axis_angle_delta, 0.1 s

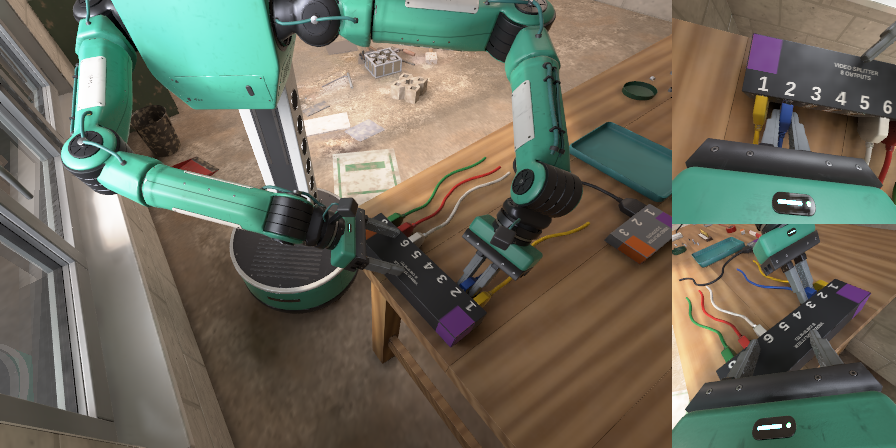R 489 423 60, -9 86 -51, 99 11 0, 74. L 533 562 26, 34 -38 -86, -74 -67 0, 14. Camera 851 409 603, -60 -15 -78, -13 99 -9

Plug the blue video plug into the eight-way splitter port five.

right position: -0.3 0.3 -2.0; rotation: -0.99 -0.08 0.08 2.7
left position: -1.5 0.9 -0.1; rotation: 0.46 0.89 -0.02 0.6; gripper: 0.0
